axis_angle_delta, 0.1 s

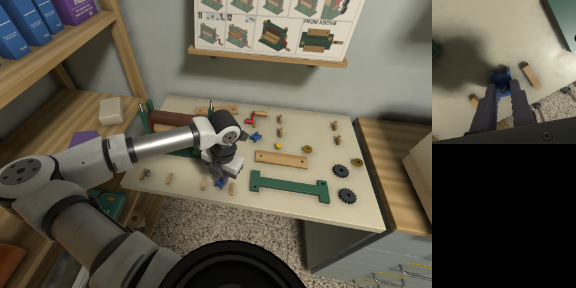R 586 60 33, -1 0 -100, -35 -94 0, 17. Base. Head 10 50. Camera 246 14 605, 64 12 -76, 18 -98 0

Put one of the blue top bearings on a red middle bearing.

gripper: 0.0
base: 0.0 0.0 0.0
head: -0.1 0.0
